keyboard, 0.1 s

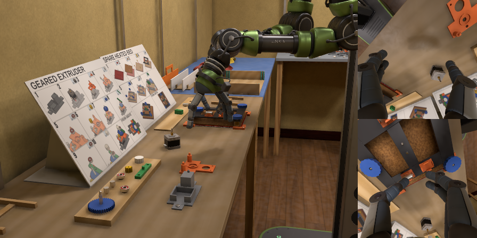R 118 375 1440, 9 99 -7, 79 -11 -60, 33, tips 0 -26 146, 12 25 147, -12 24 146. L 84 347 1173, 0 100 0, -87 0 -50, 122, tips 0 70 146, 12 -69 147, -12 -69 147. Base. Camera 444, -1 28 96, 100 2 0

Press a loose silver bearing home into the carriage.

R> f4 L> x1
